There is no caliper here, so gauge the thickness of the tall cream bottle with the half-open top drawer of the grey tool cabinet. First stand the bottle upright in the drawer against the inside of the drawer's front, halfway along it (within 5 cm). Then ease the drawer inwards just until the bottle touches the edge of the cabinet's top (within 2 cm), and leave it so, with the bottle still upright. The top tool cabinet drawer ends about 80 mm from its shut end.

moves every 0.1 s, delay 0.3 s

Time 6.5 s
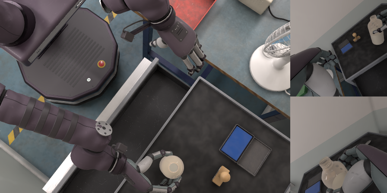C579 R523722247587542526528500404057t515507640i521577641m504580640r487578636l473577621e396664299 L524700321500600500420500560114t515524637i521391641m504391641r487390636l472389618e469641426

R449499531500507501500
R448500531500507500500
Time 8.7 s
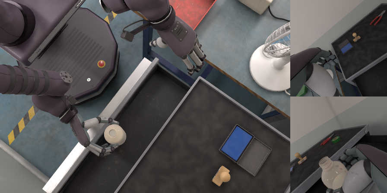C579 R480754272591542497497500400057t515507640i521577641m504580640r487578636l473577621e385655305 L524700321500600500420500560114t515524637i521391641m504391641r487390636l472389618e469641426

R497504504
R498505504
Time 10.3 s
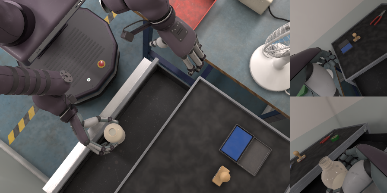C579 R479756273590543497497500400057t515506640i521578641m504580640r488578636l473577621e386656303 L524700321500600500420500560114t515524637i521391641m504391641r487390636l472389618e469641426

Rt500490500i500509500m500509500r500509500l500512500
Rt500492500m500505500
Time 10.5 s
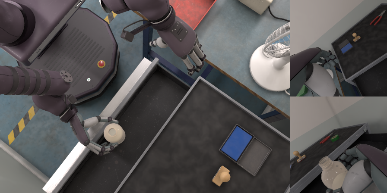C579 R479756273590543497497500400060t516505640i521579641m504581640r487579636l473577621e386656303 L524700321500600500420500560114t515524637i521391641m504391641r487390636l472389618e469641426

Rt500496500i500504500l500508500
Rt500497500i500503500m500502500r500504500l500506500
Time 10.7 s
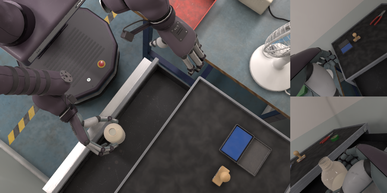C579 R479756273590543497497500400066t515502640i521582641m504584640r487582636l473581621e386656303 L524700321500600500420500560114t515524637i521391641m504391641r487390636l472389618e469641426

R496497501t500494500i500507500m500506500r500507500l500506500
R490494501l500506500
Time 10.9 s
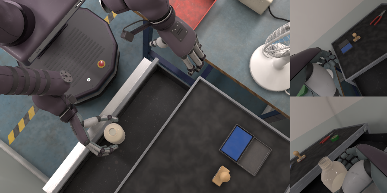C579 R479756273590543497497500400077t515496640i521588641m504588640r487588636l473589621e386656303 L524700321500600500420500560114t515524637i521391641m504391641r487390636l472389618e469641426

R480490502500500501500l500504500
R472486503500501501500
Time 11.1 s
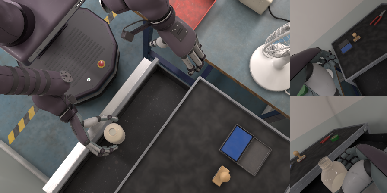C579 R479756273590543497497500400082t515493640i521590641m504590640r487591636l473593621e386656304 L524700321500600500420500560114t515524637i521391641m504391641r487390636l472389618e469641426

R467485506501505505500m500501500l500501500
R468485509503509510500
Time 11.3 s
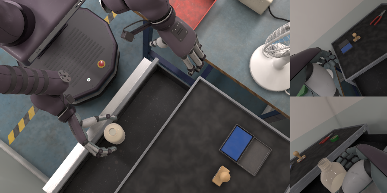C579 R476755273590543497497500400089t515490640i521594641m504594640r487595636l473597621e383654305 L524700321500600500420500560114t515524637i521391641m504391641r487390636l472389618e469641426

R472488516504512514500
R475491522505514516500
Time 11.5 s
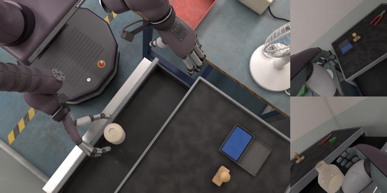C579 R472753273590544497496500400090t515490640i521595641m504594640r487595636l473597621e382653307 L524700321500600500420500560114t515524637i521391641m504391641r487390636l472389618e469641426

R479496527505514517500
R483500530506514517500
